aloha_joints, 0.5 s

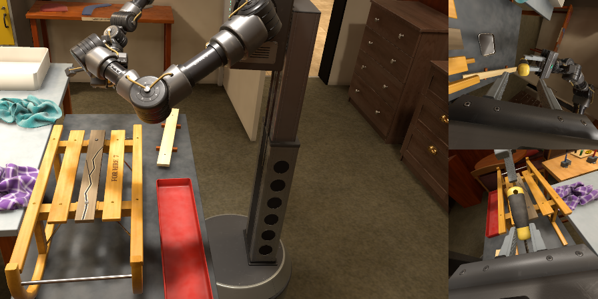R joints 81 33 -116 91 -7 22 -115, 543 -50 1056, 0 86 -51, 100 -1 0, 26. L joints 56 31 -49 93 -69 8 -41, 541 64 1127, 0 -82 -57, 0 -57 82, 60. Torso joints 916. Base. Camera 288 1464 1744, -11 -84 -54, -99 7 8
[0.970, 0.545, -0.849, 1.629, -1.211, 0.131, -0.724, 0.54, 1.406, 0.576, -2.028, 1.585, -0.118, 0.392, -2.007, 0.24, 0.916, 0.000, 0.000, 0.000]

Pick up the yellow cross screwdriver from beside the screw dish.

[0.968, 0.551, -0.847, 1.631, -1.211, 0.136, -0.726, 0.54, 1.405, 0.570, -2.026, 1.582, -0.119, 0.389, -2.005, 0.00, 0.916, 0.000, 0.000, -0.075]
